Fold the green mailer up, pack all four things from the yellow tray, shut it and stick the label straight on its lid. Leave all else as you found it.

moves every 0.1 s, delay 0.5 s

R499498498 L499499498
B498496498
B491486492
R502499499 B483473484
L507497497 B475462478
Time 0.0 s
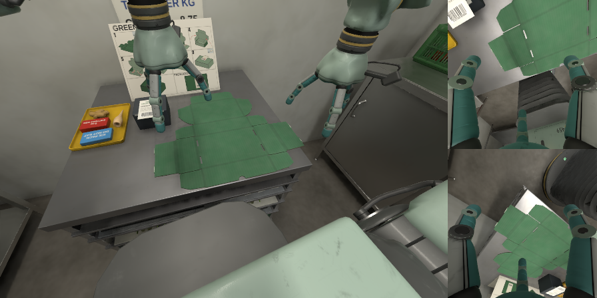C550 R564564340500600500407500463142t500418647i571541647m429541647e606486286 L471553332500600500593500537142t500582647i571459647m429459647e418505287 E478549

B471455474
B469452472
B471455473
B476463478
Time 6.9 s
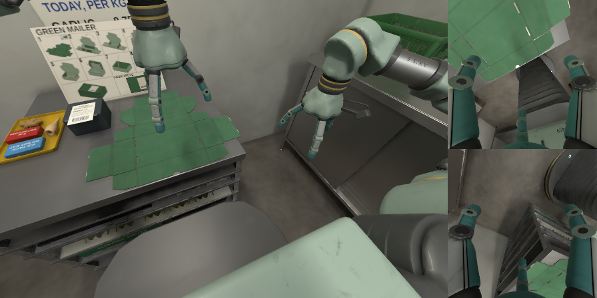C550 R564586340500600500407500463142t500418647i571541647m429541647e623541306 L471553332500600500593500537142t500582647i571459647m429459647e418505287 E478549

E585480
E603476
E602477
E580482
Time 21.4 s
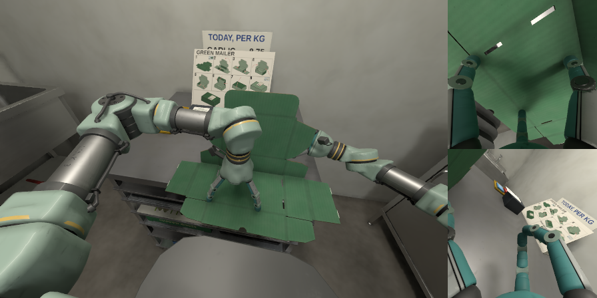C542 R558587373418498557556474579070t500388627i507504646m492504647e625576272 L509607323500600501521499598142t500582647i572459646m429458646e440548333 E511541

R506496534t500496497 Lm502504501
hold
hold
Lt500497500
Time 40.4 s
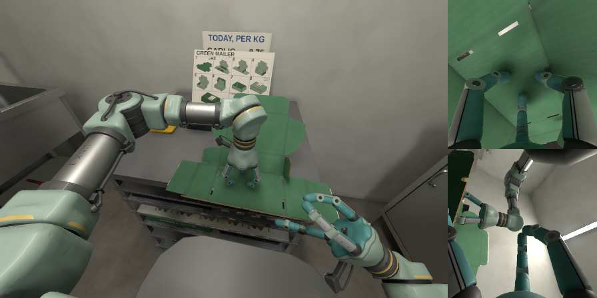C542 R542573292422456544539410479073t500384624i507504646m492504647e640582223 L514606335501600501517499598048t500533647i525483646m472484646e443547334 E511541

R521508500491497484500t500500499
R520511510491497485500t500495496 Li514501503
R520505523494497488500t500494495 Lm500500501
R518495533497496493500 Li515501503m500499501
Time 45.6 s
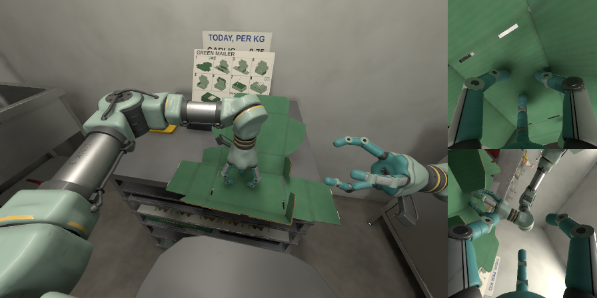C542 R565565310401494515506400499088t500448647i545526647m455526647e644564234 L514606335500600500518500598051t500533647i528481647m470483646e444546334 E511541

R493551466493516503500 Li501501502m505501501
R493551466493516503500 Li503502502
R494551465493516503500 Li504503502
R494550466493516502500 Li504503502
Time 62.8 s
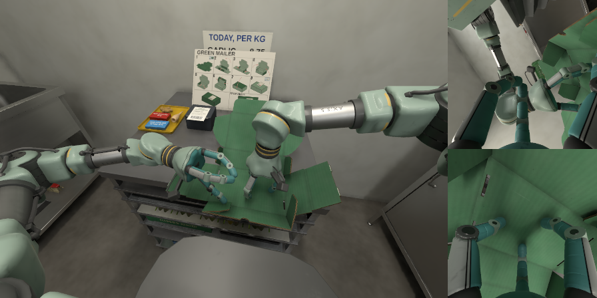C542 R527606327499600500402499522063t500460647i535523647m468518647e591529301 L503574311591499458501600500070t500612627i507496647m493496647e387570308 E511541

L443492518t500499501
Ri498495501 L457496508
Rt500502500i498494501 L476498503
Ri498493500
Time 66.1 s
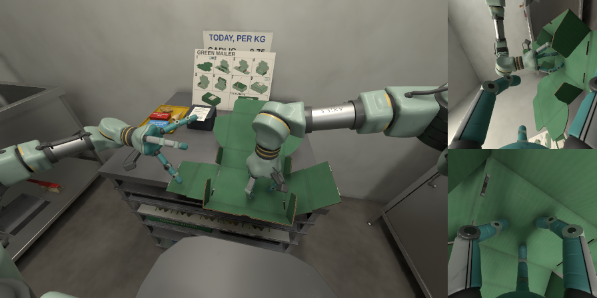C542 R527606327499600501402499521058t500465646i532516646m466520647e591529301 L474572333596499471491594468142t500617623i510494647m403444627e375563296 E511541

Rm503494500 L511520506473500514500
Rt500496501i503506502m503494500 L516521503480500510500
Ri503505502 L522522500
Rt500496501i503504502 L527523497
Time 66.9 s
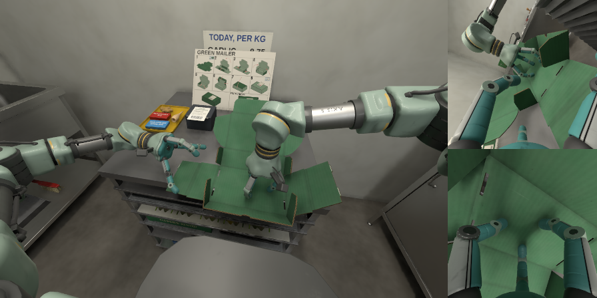C542 R527606327499600501402499521060t500463646i532522646m467518647e591529301 L479586339594508467467552421141t500611626i510494647m402444627e383563305 E511541

Ri504499502
Rm500501500 L502499499
Rt500494501i504498502m500502500
Rm500503500 L506499498
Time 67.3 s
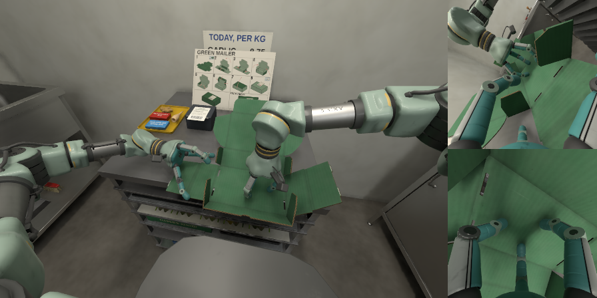C542 R527606327499600500402499522058t500463647i532523647m468516647e591529301 L487593338594508466466548419141t500611626i510494647m402444627e387567308 E511541

Ri504497501m499504500 L514499496
Rt500493501i504496501 L521499494
Rm498503500 L526499492
Ri504495502m498503501 L522499490501500500500
Rt500493502 L514498488504500499500
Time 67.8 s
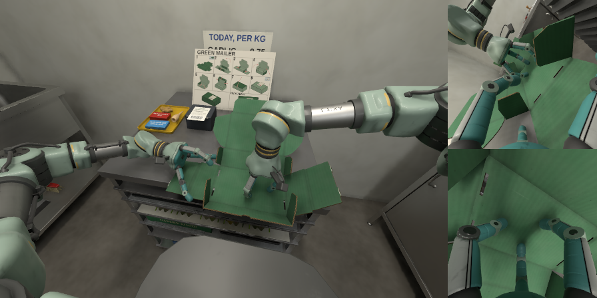C542 R527606327499600500402499522058t500463646i532522647m469515646e591529301 L489594337594509466467548419141t500611626i510494647m402444627e388567308 E511541

Ri504494502m498503501 L506497486507500498500
Rm497504501 L501495484509501497500m501500501
Ri504493502 L501495485508499497500m503501503
L504497490505496498500m505502504
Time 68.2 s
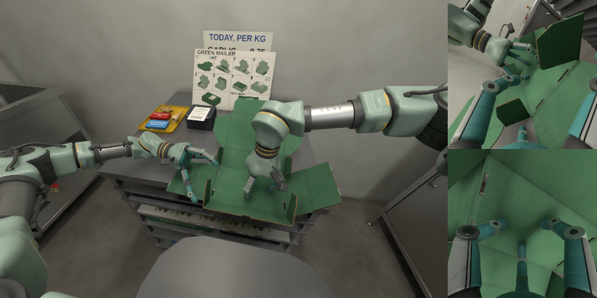C542 R527606327499600500402499522059t500463646i533522646m469517646e591529301 L494594336594509466467548419141t500611626i510494647m402444627e390568310 E511541

L508498494503493499500m506502505
Ri505493501 L510498496501491499500m506501505
Ri505493501 L510495498499492500500m505500503
Ri505493501m498502501 L509490501496495501500m503499501
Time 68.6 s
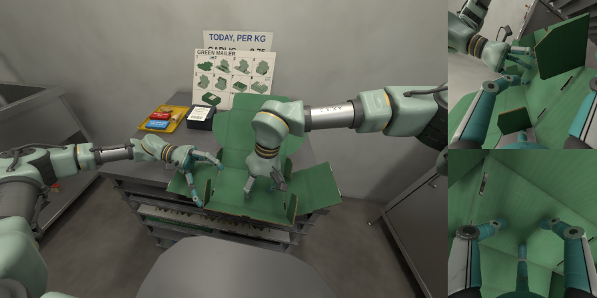C542 R527606327499600500402499522060t500462646i533521647m468518646e591529301 L497594332594509467468554422142t500611626i510494647m400443625e389569309 E511541

Rt500495501i505493501 L508485503494498501500m501498500
L508482503494499501500m498497497
Rt500496501i505492501 L507481502495500501500m495497495
L507481501496500501500m494499495
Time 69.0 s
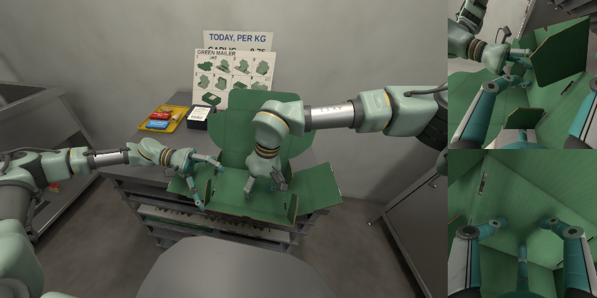C542 R527606327499600500403499522061t500461647i533520647m467520646e591529301 L498593330596509474474558423140t500611626i510494647m404445628e386569306 E511541

Ri503495501 L505483500t500500501m494500495
Rt500496501m498501501 L504489500m495501497
Rt500497501 Lm500503501
Lt500498502m503502503
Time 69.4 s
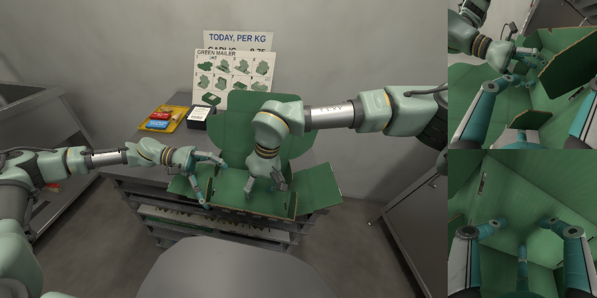C542 R527606327499600500403499522061t500461647i534519647m467520646e591529301 L500590331597509478477553419140t500612626i510494647m405443628e386568306 E511541

hold
Ri499501501
Rt500498501i499502501
Ri498503501m498500501
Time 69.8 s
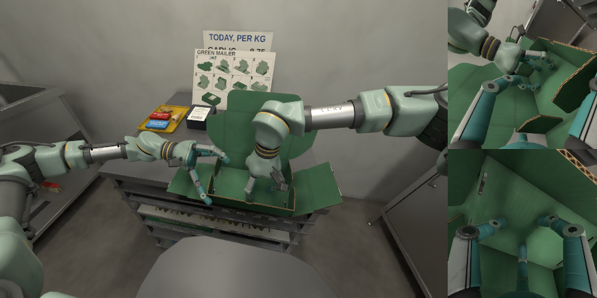C542 R527606327499600500402499522061t500461647i536515646m467520647e591529301 L501585332597509478477550417142t500613626i510494647m399444624e386565308 E511541

Ri499501501 Lt500499500m501497500
Ri499502501 Li513493504
Ri498502501 Lt500498500i542476505m502498501
Ri498503502 Li566462494m504501503
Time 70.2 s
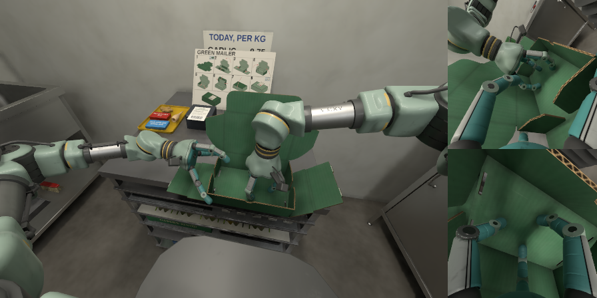C542 R527606327499600500402499522061t500461647i536514646m467520647e591529301 L501585332597509478477550417141t500612627i510494647m401446627e386565308 E511541

Rm499499501 Lt500497501i570459479
Ri497504502 Li550471475
Rt500498501i497505502m499498501 Lt500499500
L502498499i510494491m501500501
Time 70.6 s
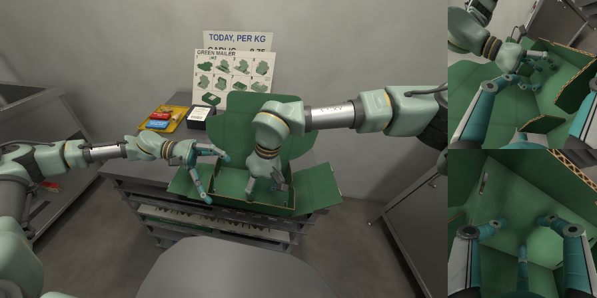C542 R527606327499600501402499521061t500462647i536514646m467520647e591528301 L501585332597509478477550417142t500612626i516491649m400443625e386565308 E511541

Ri496506501
Lt500499501i495503503
Ri495507501 L501499500i489507509
Ri495508501m500497501 Li489506508
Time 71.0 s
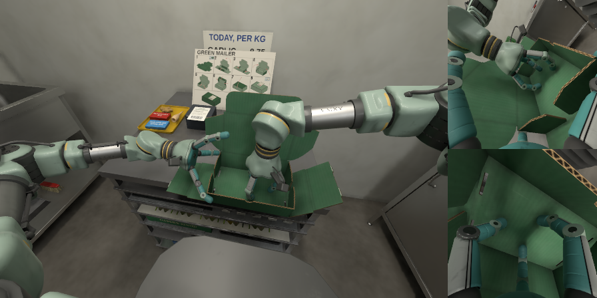C542 R527606327499600500402499521061t500462647i536515646m467520647e591529301 L501585332597509479477550417142t500609627i590448634m404445628e386565308 E511541

L500500500t500494504i497501503m508504507
Ri494509501
Ri495508501 L499500500t500492506i499501501m510505508
Rt500497500m500496500 L500500500t500494505i496503502m508504506
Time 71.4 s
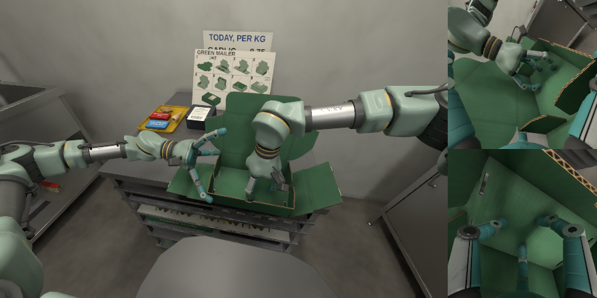C542 R527606327499600500402499521061t500462647i535515647m466520647e591529301 L501585332597509478477550417142t500609627i592447632m403444627e386565308 E511541

L500500500
L500500500500500500500t500495504i497502501m506503504
Ri498505501m501496500 L500500500t500494504i497502501m506504504
Ri499504501 L500501500t500494504i496502502m506504504
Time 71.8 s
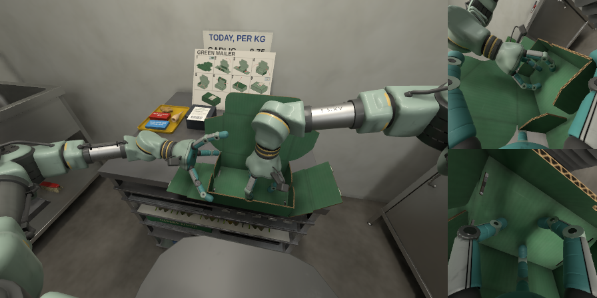C542 R527606327499600501402499521060t500462647i533519647m466520647e591528301 L501585332597509478477550417142t500605630i586450636m406446630e386565308 E511541

Lt500493504i495503502m506504504
L500500500t500493505i495503503m507505505
Rt500499501i500503501 Lt500492505i494503503m508505505
Lt500492505i494504504m508506505
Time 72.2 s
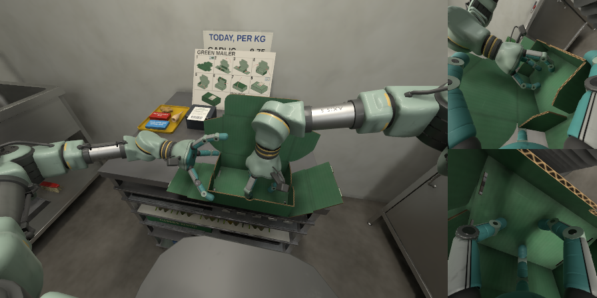C542 R527606327499600501402499521060t500462646i531521646m466520647e591529301 L500585332597509478477550417142t500601633i581453638m411449634e386565307 E511541

Lt500488506i490506505m512509507
Ri501503502m501495501 Lt501486507i488507506m515511509
Ri501502502
Rt500499501m502495501 Lt501491505i499501501m510508507
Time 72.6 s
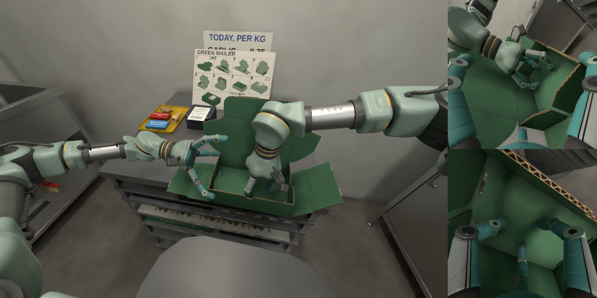C542 R527606327499600501402499521060t500462646i531520646m466520646e591529301 L500585332597509478477550417142t500596636i576456641m416451636e386565307 E511541

Ri502502502 Lt501494504i505497499m507507506
Lt501496503i508495497m505507504
R504501498t500490500i511507501m493500500 Lt501497502i509495496m503506503
R505483497t500483500i517510501m487504500 Lt501496502i507495496m503505503
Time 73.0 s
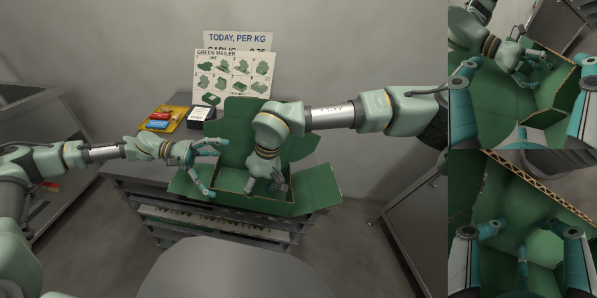C542 R527606327499600501402499521060t500462646i531520646m467520647e591528301 L499586332597509478476550417142t500592639i565462647m419452638e386565307 E511541

R505463496t500481500i520511500m485505500 Lt501496502i506496497m503504503
R502443496t500493500i514507499m490506500 Lt500497502
R499433496t500501500i502499499m498504500 Li503499499m503504503
R498429497t500504500i496496500 Li502499499m503503503
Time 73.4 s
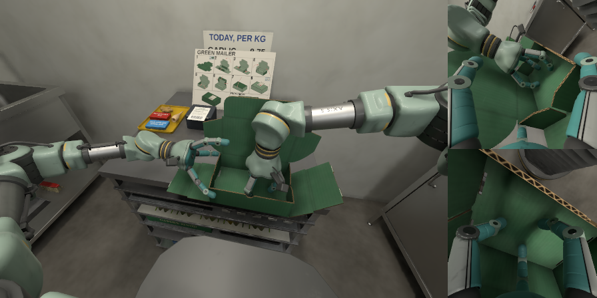C542 R527606327499600501402499521060t500461647i531520647m467519647e591528301 L499586332597509478476550417142t500594639i569460646m418452638e386565307 E511541

R493429502500497500500t500503500i495496500
R486432508500492500500
R476438517500486500500
R466447526500479500500
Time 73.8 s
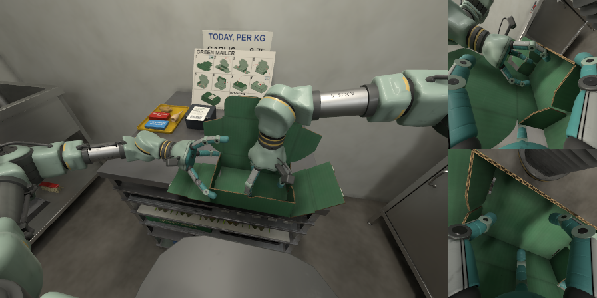C542 R528595325500600500402500522095t500444647i550530647m453524647e591523298 L499585332597509478477550417142t500594639i576456643m417451638e385565306 E511541

R468460535500479500500
R480476543500484500500m501500499
R495492548 Li501500500
R506504550 Lt500498501
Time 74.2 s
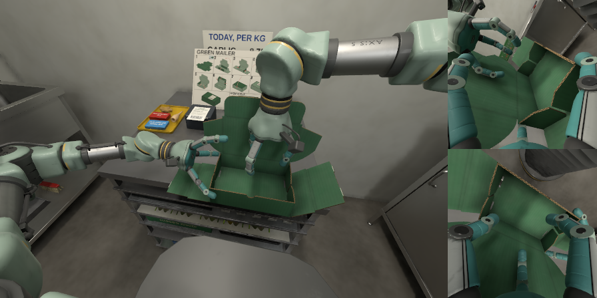C542 R525573327500600500402500517088t500448647i545526647m455526647e588510294 L499585332597509478477550417142t500594639i577455642m416451638e385565306 E511541

R509509542
R507507526m497501500
R507502501501502500500m496500500
R512498473501506500500m495500500
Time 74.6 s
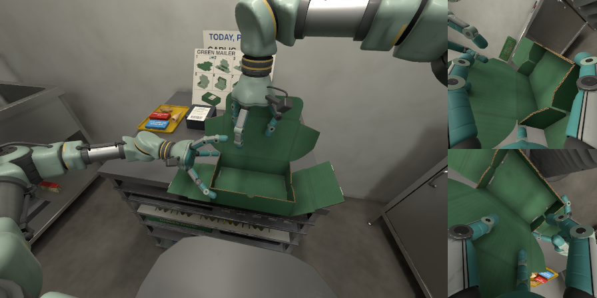C542 R517561339500600500400500497087t500448647i545526647m457526647e574503295 L499585332597509478477550416142t500594640i577455642m416450637e385565306 E511541

R520495452501509500500
R528495442500512500500m496499500
R535499442500513500500 L501499498
R543504447499513500500m498499500
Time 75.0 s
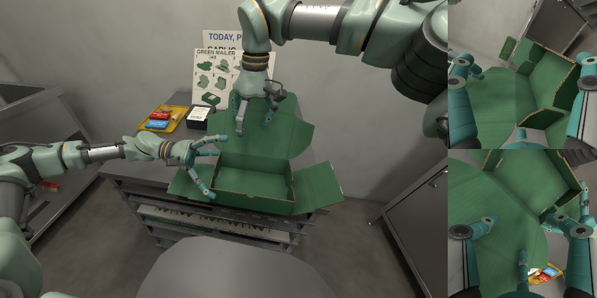C542 R518563351500600499400500495086t500448647i545526647m458526646e566507299 L499585332597509478477550416142t500595639i578455642m413447635e385565306 E511541

R550508455499512501500
R557510463500511502500m501500501
R562509470500509505500
R565506475501506510500m502500500
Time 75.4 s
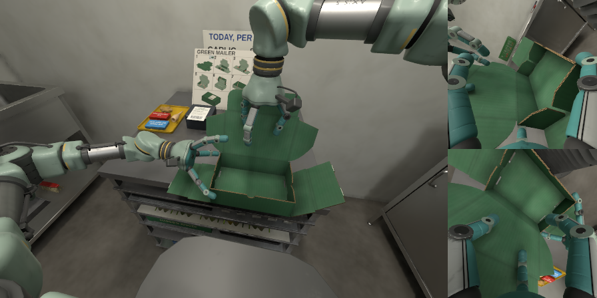C542 R524562338500600501400500505088t500448647i545526647m454526646e578504295 L499585332597509478477550417142t500595639i578455642m415449637e385565306 E511541

R567503478502503514500
R568501481503501516500e567529445
R568502482504500516500
R568506483504500517500
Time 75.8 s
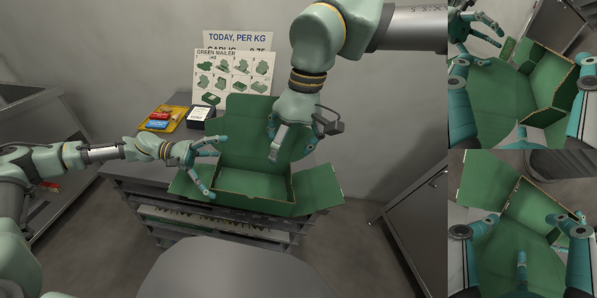C542 R540565325499600501402498518089t500448647i545526647m453526647e597504286 L499586332597509478477550417142t500595639i578455642m416451638e385565306 E511541

R563516484504500517500
R558529486504500518500
R547541489503500517500
R535549491503500515500
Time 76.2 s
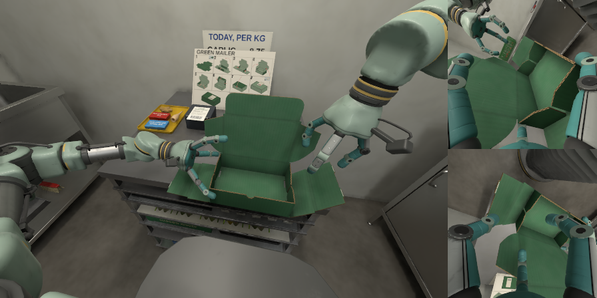C542 R561567318484599503404483521087t500448647i545526647m455525647e619512271 L499586332597509478477550417142t500595639i578455642m416451638e385565306 E511541

R521553494502500510500
R507552497
R499542499501500502500
R496526500
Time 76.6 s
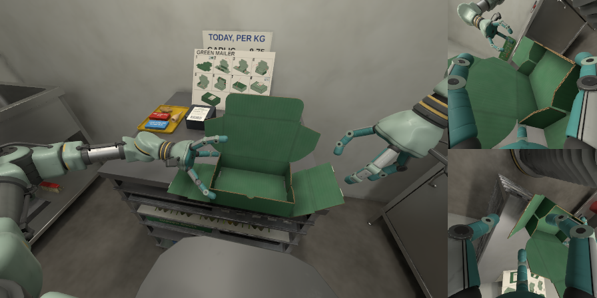C542 R580572314465593508409464520087t500448647i545526647m455525647e636525252 L499586332597509478477550417142t500595639i578455642m416451638e384565306 E511541

hold
hold
hold
hold
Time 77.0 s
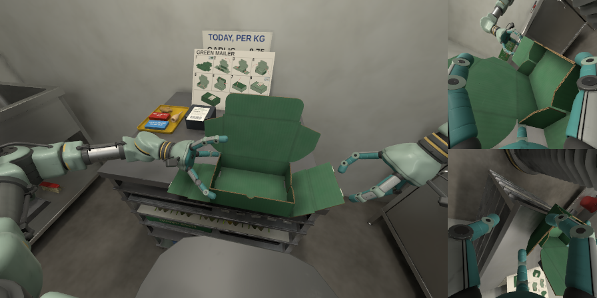C542 R586589313454588509414453519087t500448647i545526647m455525647e642539243 L499586332597509478477550417142t500595639i578455642m416451638e384565306 E511541

hold
hold
hold
R499498498
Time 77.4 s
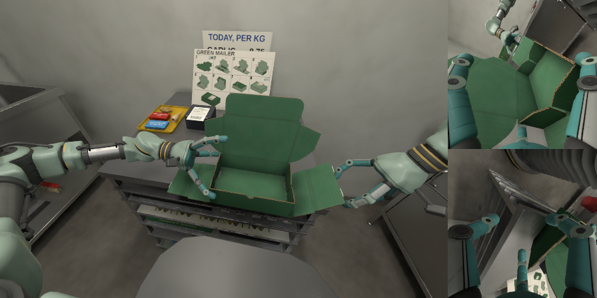C542 R586594313454588510414453519087t500448647i545526647m455525647e642541243 L499586332597509478477550417142t500595639i578455642m416451638e385565306 E511541

hold
hold
R500498499
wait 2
R491495503500500501500e497493508
R481490507e495492515
R474486508501499503500e493491519
R471484507501499505500e494494517
R469486506502499511500e497502511
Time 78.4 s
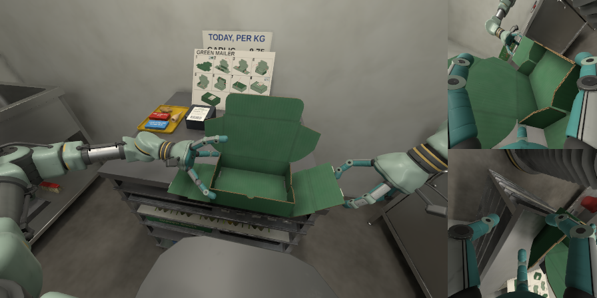C542 R586594313454588510414453519087t500448647i545526647m455525647e642541242 L499586332597509478477550417142t500595639i578455642m416451638e385565306 E511541

R470489505504500516500
R474494505505500522500
R479496504505501525500
R482499503505501526500
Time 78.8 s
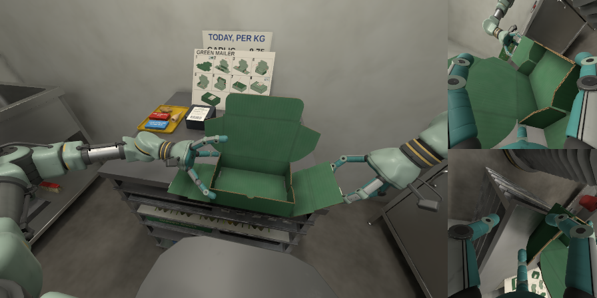C542 R580591315452587510415451518087t500448647i545526647m455525647e641539246 L499586332597509478477550417142t500595639i578455642m417451638e385565306 E511541

R484500503506501527500
R484502502506500527500
R484502502506500527500
R485502503506500526500
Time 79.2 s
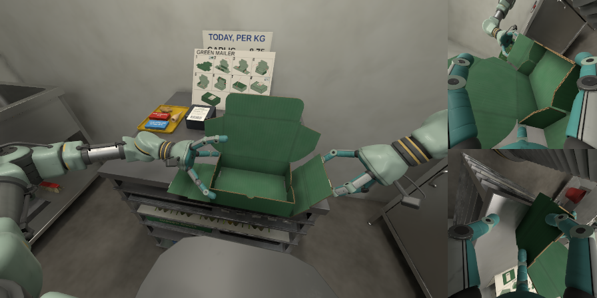C542 R571588317438577513424436515087t500448647i545526647m455525647e641541247 L499586332597509478477550417142t500595639i578455642m416451638e385565306 E511541

R484502503506501526500m500501500
R484502503506501527500
R483502503506501527500
R483502503506501527500
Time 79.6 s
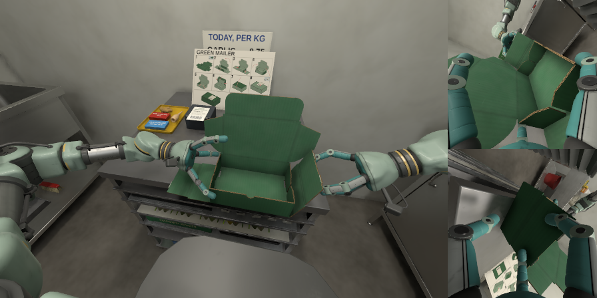C542 R564588318418555517447416511087t500448647i545525647m455525647e642550244 L499586332597509478477550417142t500595639i578455642m416451638e384565306 E511541

R484502502505500525500
R488501501504500518500
hold
hold
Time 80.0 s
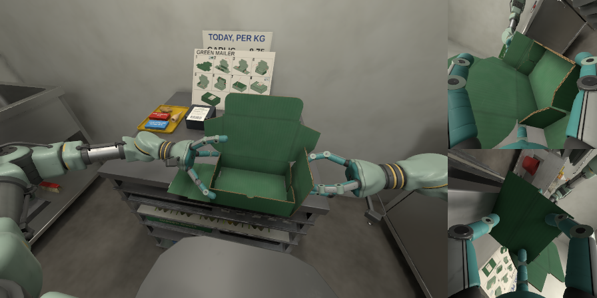C542 R559588319406527519473404506087t500448647i545526647m455525647e642560243 L499586332597509478477550417142t500595639i578455642m416451638e384565306 E511541

hold
R499499499500500501500
hold
hold
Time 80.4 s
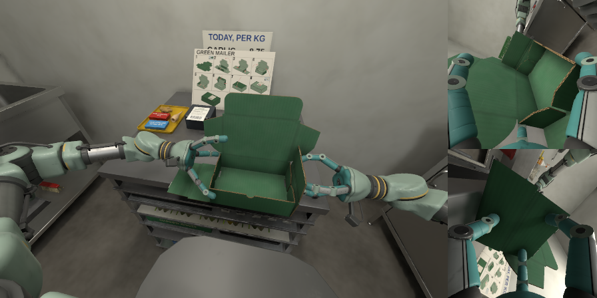C542 R555588320402502520498400501087t500448647i545526647m455526646e640571245 L499586332597509478477550417142t500595639i578455642m416451638e384565306 E511541

hold
R495497500499500493500
R492497501497500486500
R490496501496500481500
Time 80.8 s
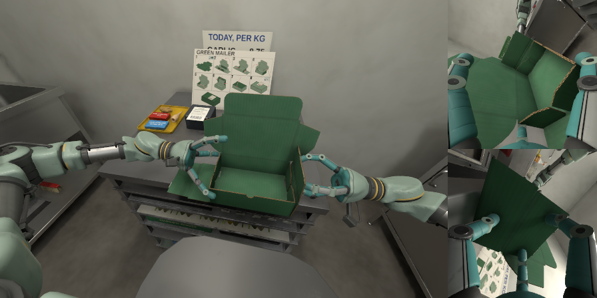C542 R554588320402500520500400500087t500448647i545526647m455526646e640572245 L499586332597509478477550417142t500595639i578455642m416451638e384565306 E511541

R489496501496500479500
R488497502496500479500
R488498502496500479500
R488499502495500478500
R488500501495500478500
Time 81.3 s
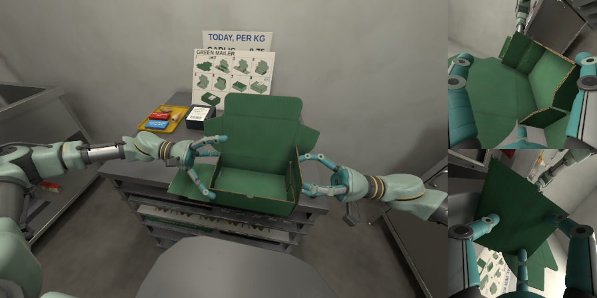C542 R553588320402505520495400501087t500448647i545526647m455526646e640570246 L499586332597509478477550417142t500595639i578455642m416451638e384565306 E511541

R489500501495500478500
R489501501496500479500i500501500e490461523
R493501501497500484500e491470519
hold
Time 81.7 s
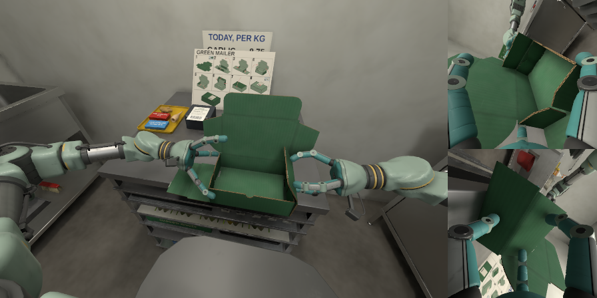C542 R550588321406528519473404506087t500448647i545526647m455526646e640561249 L499586332597509478477550417142t500595639i578455642m416451638e384565306 E511541

Rm501500501
hold
hold
Ri500499500
